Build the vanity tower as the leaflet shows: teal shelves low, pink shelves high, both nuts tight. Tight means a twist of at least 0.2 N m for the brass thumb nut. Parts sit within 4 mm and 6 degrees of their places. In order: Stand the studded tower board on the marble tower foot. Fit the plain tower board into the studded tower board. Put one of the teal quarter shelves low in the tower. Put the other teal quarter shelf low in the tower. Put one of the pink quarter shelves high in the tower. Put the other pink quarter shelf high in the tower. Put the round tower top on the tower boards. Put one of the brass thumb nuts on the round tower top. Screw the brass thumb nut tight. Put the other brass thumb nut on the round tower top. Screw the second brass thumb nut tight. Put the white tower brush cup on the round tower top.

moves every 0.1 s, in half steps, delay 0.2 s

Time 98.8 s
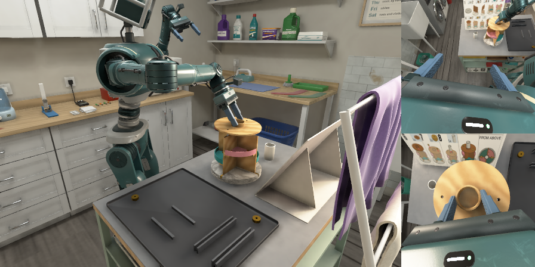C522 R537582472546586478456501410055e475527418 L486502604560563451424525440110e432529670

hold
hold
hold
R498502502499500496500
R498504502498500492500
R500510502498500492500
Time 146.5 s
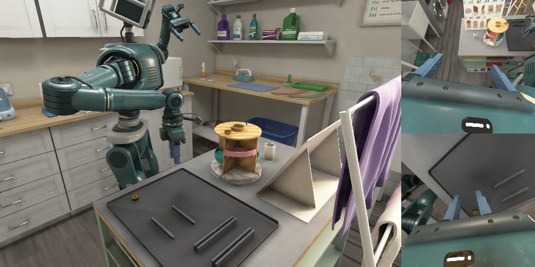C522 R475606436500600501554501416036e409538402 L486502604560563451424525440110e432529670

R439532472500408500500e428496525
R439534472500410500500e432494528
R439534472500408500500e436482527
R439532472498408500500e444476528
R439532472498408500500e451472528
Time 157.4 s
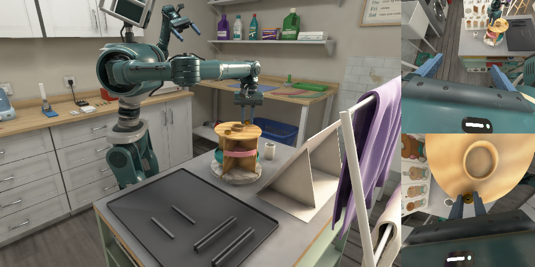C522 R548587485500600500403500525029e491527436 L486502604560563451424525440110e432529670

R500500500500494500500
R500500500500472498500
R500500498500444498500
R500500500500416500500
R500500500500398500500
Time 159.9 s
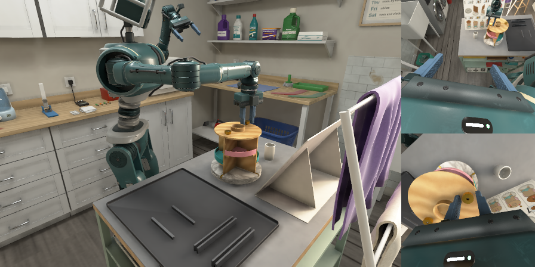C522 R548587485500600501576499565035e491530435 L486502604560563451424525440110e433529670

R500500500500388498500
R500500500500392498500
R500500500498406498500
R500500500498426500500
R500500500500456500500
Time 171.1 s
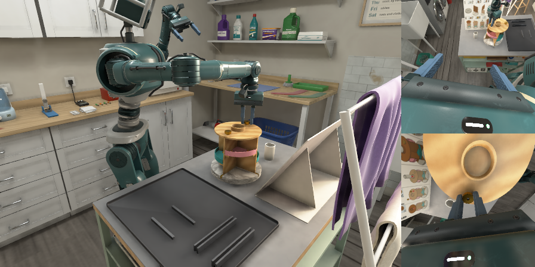C522 R548588485500600501406499533026e491527436 L486502604560563451424525440110e432529670

hold
R500500500500494500500
R500500500500470500500
R500500500500442500500
R500500500500414500500
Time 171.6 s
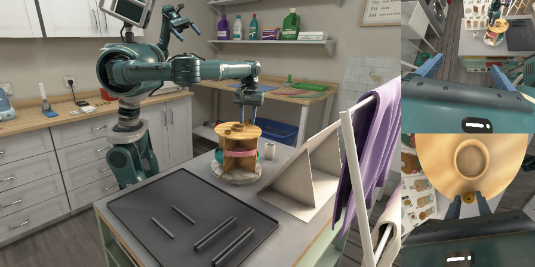C522 R548587485500600501405500532035e491527436 L486502604560563451424525440110e432529670

R500500500500396500500
R500500500500388498500
R500500500500386498500
R500500500500386498500e500498500
R500500500500386498500
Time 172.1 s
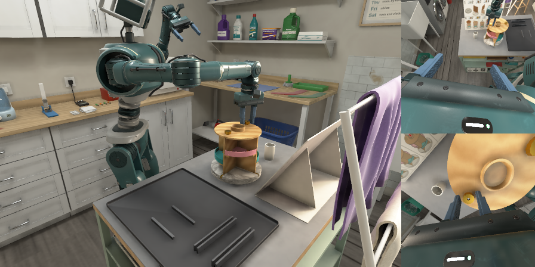C522 R548587485500600501417500445035e491528436 L486502604560563451424525440110e432529670

R500500500500386498500
R500500500500384498500
R500500500500384498500
R500500500500384498500
R500500500500386500500
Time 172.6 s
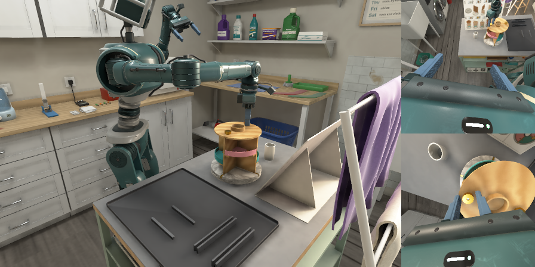C522 R548587485500600501506501400035e491529435 L486502604560563451424525440110e433529670

R500500500500386500500
R500500500500386498500e500498500
R500500500500386498500
R500500500500386498500
R500500500500386498500
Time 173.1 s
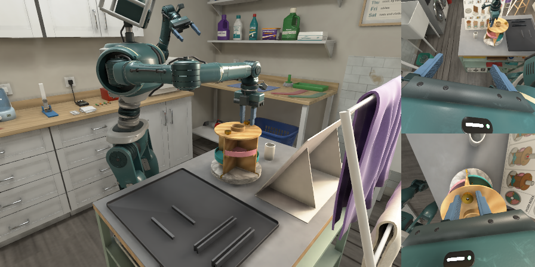C522 R548587485500600501589500454035e491529435 L486502604560563451424525440110e432529670

R500500500500386498500
R500500500500384500500
R500500500500384500500
R500500500500386498500e500498500
R500500500500386498500
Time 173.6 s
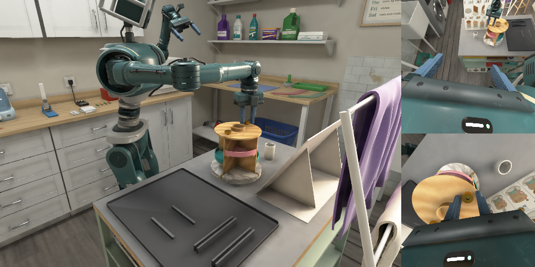C522 R548587485500600501584500554035e491530435 L486502604560563451424525439110e432529670

R500500500500386498500
R500500500500384498500
R500500500498388498500
R500500500498402500500
R500500500500422500500
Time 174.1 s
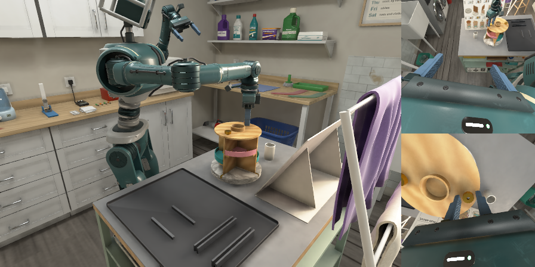C522 R548587485500600501497499600035e491531435 L486502604560563451424525440110e432529670

R500500500500456500500
R500500500500484500500
hold
R500500500500500500465
hold
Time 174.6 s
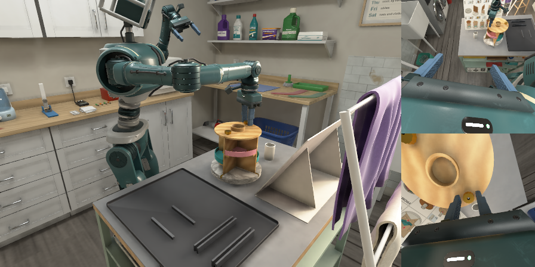C522 R548587485499600501461499592035e491531435 L486502604560563451424525440110e432529670

hold
hold
hold
hold
R500500500500530500500e498492498
R500500500500562500500
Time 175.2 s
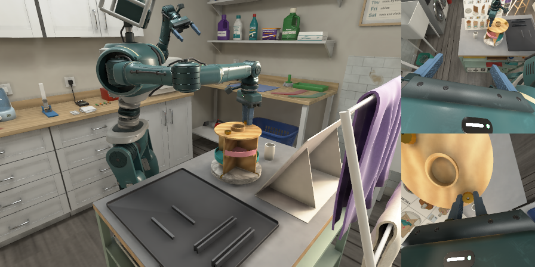C522 R548587485499600501461499592024e491531435 L486502604560563451424525439110e432529670

R500500500500588500500
R500500500500604502500
R500500500500612502500
R500500500500614500500
R500500500500616500500
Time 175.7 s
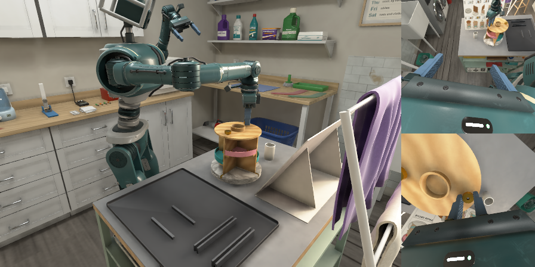C522 R548587485499600501528500596024e491530436 L486502604560563451424525440110e432529670

R500500500500614502500
R500500500500614502500e498492498
R500500500500616500500
R500500500500616500500
R502500500500614502500
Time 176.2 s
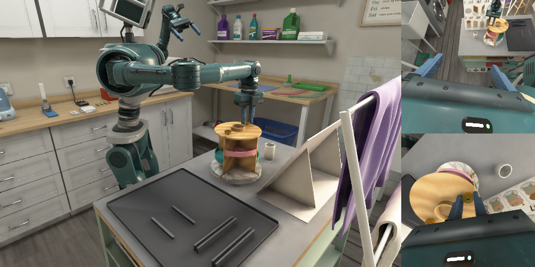C522 R548588485500600501597500524024e491529435 L486502604560563451424525440110e432529670

R502500500500614502500
R500500500500614500500
R500500500500616500500
R500500500502616502500e500494500
R502500500502614502500
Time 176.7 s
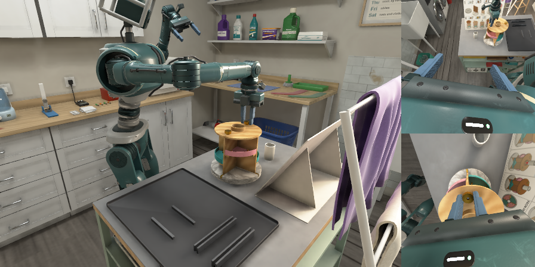C522 R548588485500600500570500429024e491529435 L486502604560563451424525440110e432529670

R502500500500614500500
R500500500500616500500
R500500500500616502500
R502500500500614502500
R502500500500614502500
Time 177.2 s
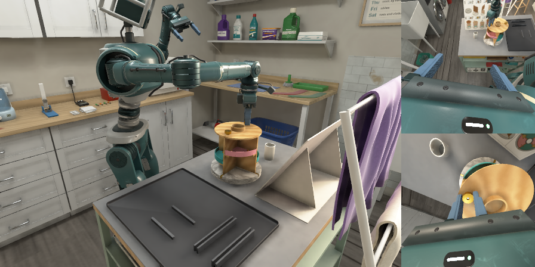C522 R548588485500600500473500404024e491528436 L486502604560563451424525439110e432529670

R500500498500616500500e500492500
R500500498500616500500
R500500498500616502500
R502500500500612502500
R500500500500596502500
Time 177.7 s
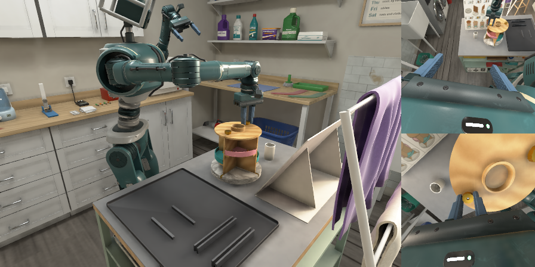C522 R548588485500600501403500474024e491527436 L486502604560563451424525439110e432529670

R500500498500576502514
R500500498500544500511
R500500500500516500500
hold
R500500502500494500500
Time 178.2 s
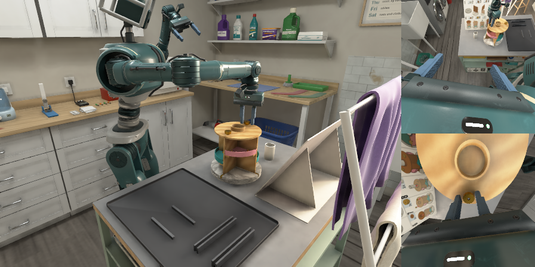C522 R548588485500600501408500540035e491527435 L486502604560563451424525440110e432529670

R500500500500472500500
R500500500500442500500
R500500500500414500500e500494502
R500500500500396500500
R500500500500388498500
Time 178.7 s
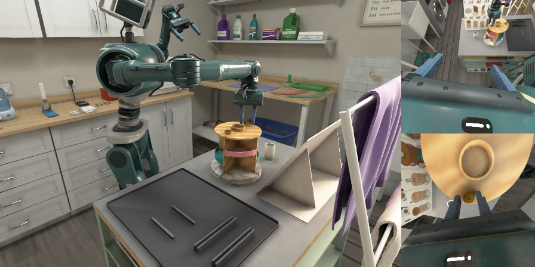C522 R548588485500600501401499512035e491527436 L486502604560563451424525440110e432529670

R500500500500384498500
R500500500500386498500
R500500500500386498500
R500500500500386498500
R500500500500386498500
